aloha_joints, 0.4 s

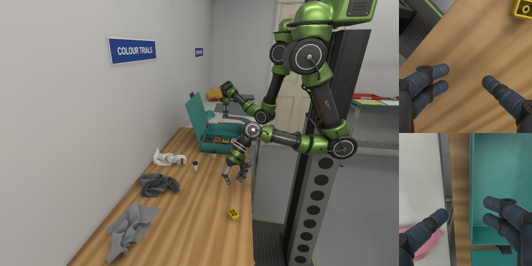R joints 33 4 115 -30 -92 -137, 408 -501 1002, 0 1 -100, -10 100 1, 42, tips 0 -30 145, 12 30 147, -12 29 147. L joints 3 -36 138 -24 -71 -141, 288 273 947, 0 0 -100, 76 65 0, 40, tips 0 29 146, 12 -28 147, -12 -28 147. Torso joints 719. Base. Camera 272 1060 1494, 20 -90 -38, -98 -21 0
[0.053, -0.623, 2.407, -0.426, -1.231, -2.455, 0.32, 0.000, 0.029, 0.146, 0.012, -0.028, 0.147, -0.012, -0.028, 0.147, 0.579, 0.078, 2.010, -0.524, -1.604, -2.395, 0.33, 0.000, -0.030, 0.145, 0.012, 0.030, 0.147, -0.012, 0.029, 0.147, 0.719, 0.000, 0.000, 0.000]

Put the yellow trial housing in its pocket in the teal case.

[0.054, -0.624, 2.408, -0.426, -1.231, -2.455, 0.32, 0.000, 0.029, 0.146, 0.012, -0.028, 0.147, -0.012, -0.028, 0.146, 0.652, 0.128, 1.946, -0.491, -1.558, -2.443, 0.34, 0.000, -0.029, 0.145, 0.012, 0.030, 0.147, -0.012, 0.029, 0.146, 0.719, -0.001, 0.029, 0.000]
